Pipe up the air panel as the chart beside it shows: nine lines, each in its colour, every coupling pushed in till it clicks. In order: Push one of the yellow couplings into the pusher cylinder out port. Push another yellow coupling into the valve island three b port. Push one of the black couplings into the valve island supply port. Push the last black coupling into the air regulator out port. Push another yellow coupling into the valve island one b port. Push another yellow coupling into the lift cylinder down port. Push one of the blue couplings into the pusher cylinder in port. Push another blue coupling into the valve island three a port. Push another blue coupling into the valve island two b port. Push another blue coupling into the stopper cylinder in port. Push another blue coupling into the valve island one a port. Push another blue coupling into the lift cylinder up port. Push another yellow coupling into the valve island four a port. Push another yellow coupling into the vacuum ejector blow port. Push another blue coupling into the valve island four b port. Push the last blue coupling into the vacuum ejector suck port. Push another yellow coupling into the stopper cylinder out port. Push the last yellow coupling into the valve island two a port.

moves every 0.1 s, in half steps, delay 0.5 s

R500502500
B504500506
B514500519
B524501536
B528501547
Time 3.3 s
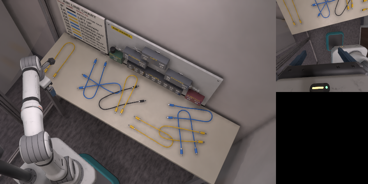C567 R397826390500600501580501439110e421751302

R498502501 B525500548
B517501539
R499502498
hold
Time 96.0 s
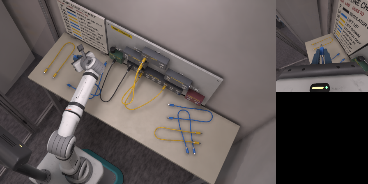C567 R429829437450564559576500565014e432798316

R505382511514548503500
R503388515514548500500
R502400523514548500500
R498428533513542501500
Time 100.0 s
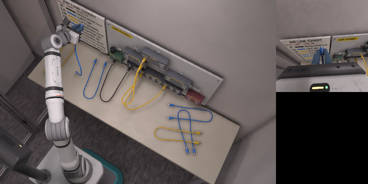C567 R439807464540553575588500453014e425801333

R584594478487502506500
R584594481487502506500
R584594481487500506500
R580588481487500506500
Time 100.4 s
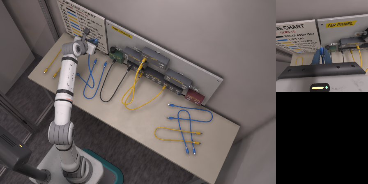C567 R455828457535568564588501452014e430800328

R573580483489500505500
R557562487491502504500
R539544490494502502500
R520522494
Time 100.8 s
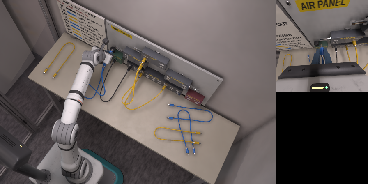C567 R476851452531577556587501451014e435800330

hold
R500502500498500501500
hold
R500502500
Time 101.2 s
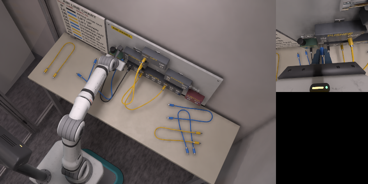C567 R488863450528581551587500451014e439802334

hold
hold
hold
hold
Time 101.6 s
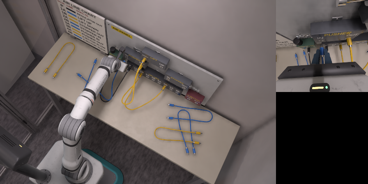C567 R490865449528582550587500451014e440802335

hold
R499500498
hold
hold
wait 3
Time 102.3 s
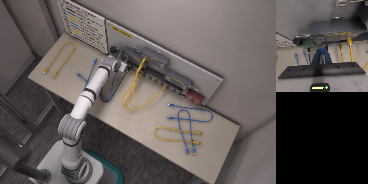C567 R490865449528582550587500451014e440802335

hold
R503502505502500499500
R506502508503500498500
R505502511503500498500
R504500509
R505500511502500499500
R507502510
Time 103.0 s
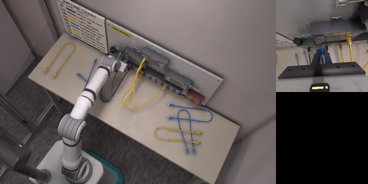C567 R489865449528582550587500451014e440802335

R507502510
R506502508
R507502510
R507502514
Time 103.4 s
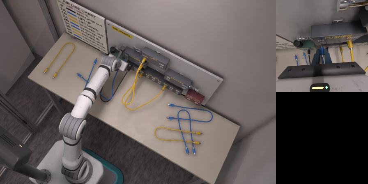C567 R491865451529581552587500451014e440802336

R509502516
R509502516
R511502519
R512504521
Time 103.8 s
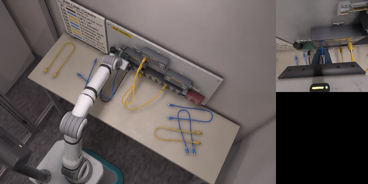C567 R492865453529580552587500451013e441803338

R512504521
hold
hold
R509502513
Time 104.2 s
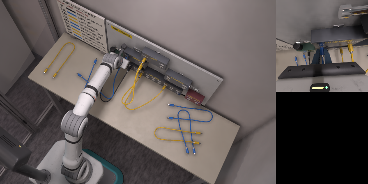C567 R492865454529581551587500451013e442804340

R506502508
hold
hold
R501504502500500500500
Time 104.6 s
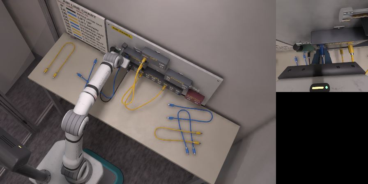C567 R493865455529582550587500451013e442804341

hold
hold
hold
R500502500
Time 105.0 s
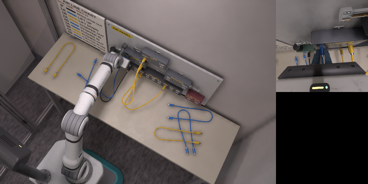C567 R493865455529581551587500451013e442804340

hold
hold
hold
hold
R500502500500500500515
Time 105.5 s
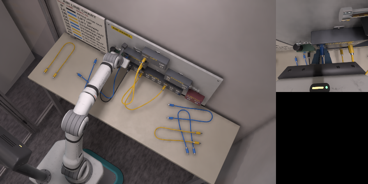C567 R493865455529581551587500451013e442804340

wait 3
R497494495502500499500
R493480486
R480454475503496501500
R466426468500486500500
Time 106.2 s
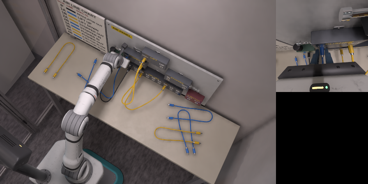C567 R493865455529581551587500451023e442804340

R448416468498472501500
R432424476497456502500
R422448486498444501500
R414472492498436501500
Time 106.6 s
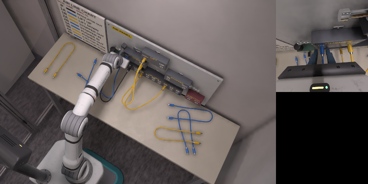C567 R492863454529581551587500451028e441803338

R411494494498434501500
R410512499498434501500
R408536501500436500500
R406562504501436502500
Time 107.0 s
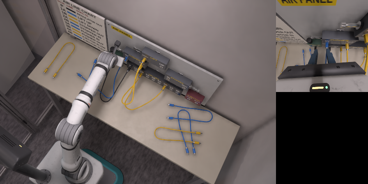C567 R481846447518581556595500469028e437800329

R410586507499442503500
R416602509498452501500
R424608509498462501500
R429612510500470500500
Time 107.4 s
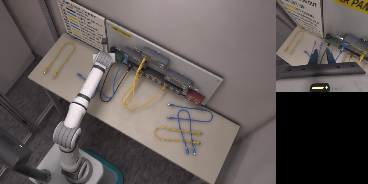C567 R463843446491582557599500516028e436800326

R433614512500474500500
R435614511500474500500
R439612511500476500500
R445608509500480500500
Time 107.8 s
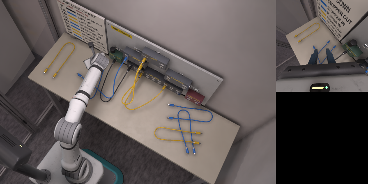C567 R443859448469582548584500555028e436801331

R462594505500486500500
R481572501
R496544501
R500520500
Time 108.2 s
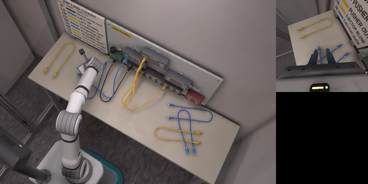C567 R429883450459582540570500571028e436804342

hold
hold
hold
hold
